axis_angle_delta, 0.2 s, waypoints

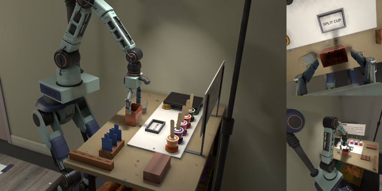R 423 106 92, 0 0 -100, 31 -95 0, 120. Base. Camera 1317 -922 775, -57 71 -41, 77 64 2

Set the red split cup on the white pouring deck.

position: 0.0 0.1 -0.7; rotation: 0.28 -0.96 -0.02 0.2
base: 0.0 0.0 0.0
